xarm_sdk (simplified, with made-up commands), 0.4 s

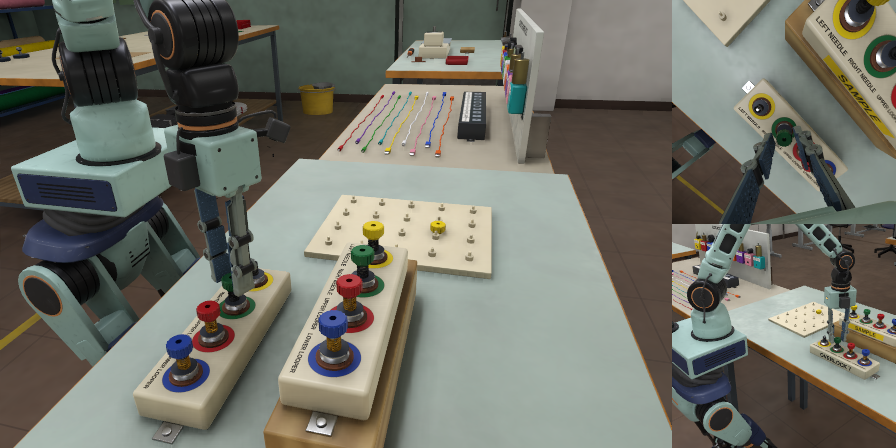R 385 -264 953, 0 0 -100, 89 -46 0, 34. Base. Camera 661 -720 1277, -26 85 -46, 96 27 -3
arm.set_servo_cartesian([384.6, -264.0, 952.7, -179.9, 0.1, 62.6])
arm.set_gripper_position(212)
base.move(0.0, 0.0, 0.0)

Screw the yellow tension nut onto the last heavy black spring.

arm.set_servo_cartesian([387.8, -260.1, 990.3, -180.0, 0.1, 72.8])
